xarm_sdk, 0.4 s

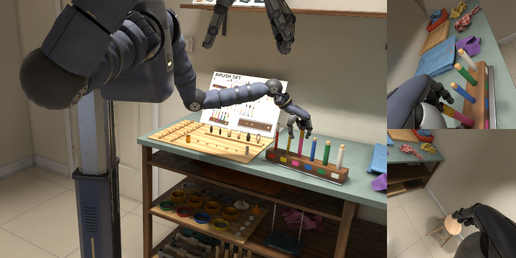R 312 -471 581, 0 0 -100, 100 0 0, 96, tips 15 -12 123, 21 106 124, 4 106 125, -13 107 122, -28 104 102. L 599 346 144, 10 0 -99, -99 5 -10, 25, tips 15 -19 125, 15 -75 126, 6 -44 72, -10 -40 66, -21 -39 59. Base. Camera 282 -1073 643, -7 94 -33, 100 9 3
right.set_servo_cartesian([312.5, -471.0, 581.2, 179.9, -0.2, 89.9])
right.set_gripper_position(850)
right.move_thumb(14.9, -12.0, 123.1)
right.move_index(21.1, 105.6, 124.2)
right.move_middle(3.9, 106.3, 125.3)
right.move_ring(-12.6, 106.7, 121.6)
right.move_little(-28.2, 104.3, 102.2)
left.set_servo_cartesian([598.9, 346.3, 144.0, -174.2, 0.5, -92.9])
left.set_gripper_position(226)
left.move_thumb(14.8, -19.0, 124.6)
left.move_index(15.1, -74.8, 125.7)
left.move_middle(6.2, -44.2, 72.3)
left.move_ring(-10.1, -40.2, 65.9)
left.move_little(-21.2, -39.4, 59.1)
base.move(0.0, 0.0, 0.0)

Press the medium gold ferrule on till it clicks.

right.set_servo_cartesian([315.5, -469.4, 581.7, 180.1, -0.2, 89.9])
left.set_servo_cartesian([600.0, 348.4, 160.7, -178.8, 0.1, -92.9])
left.set_gripper_position(219)
left.move_thumb(14.9, -19.6, 124.7)
left.move_index(15.1, -73.9, 125.8)
left.move_middle(6.2, -43.9, 77.3)
left.move_ring(-10.1, -40.4, 65.7)
left.move_little(-21.3, -39.8, 58.8)
base.move(0.0, 0.1, 0.0)
